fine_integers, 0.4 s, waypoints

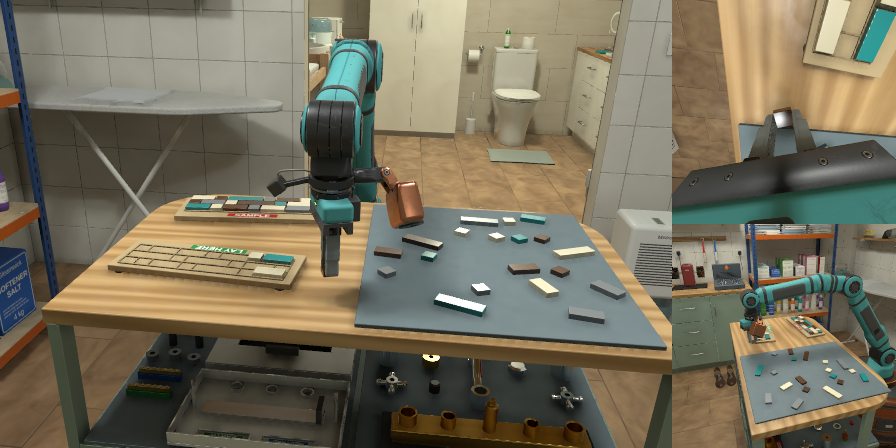R 885 -308 66, 0 0 -100, -100 4 0, 24. Camera 1755 -537 492, -90 25 -37, 26 97 2
88537,-30791,6611,21753,-22654,-27,2355

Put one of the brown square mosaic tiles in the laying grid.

81677,-39287,6513,18853,-25096,-63,0
